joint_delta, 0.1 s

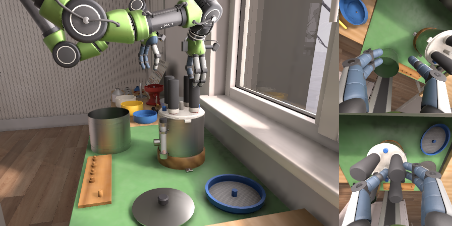R joints -11 45 58 40 -98 101, 697 -35 303, 0 -1 -100, 13 -99 0, 28, tips 0 -21 145, 12 24 146, -12 25 146. L joints 6 20 106 38 -106 127, 575 209 333, 0 1 -100, 44 -90 0, 55, tips 0 37 145, 12 -35 146, -12 -36 147. Torso joints 706. Base. Camera 450 -850 452, 18 94 -29, 98 -19 -1

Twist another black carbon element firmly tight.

R497454578465591658485t500524489i500478492m500478493 L500500499500500500500t500499500i500500500m500500500 B500500500
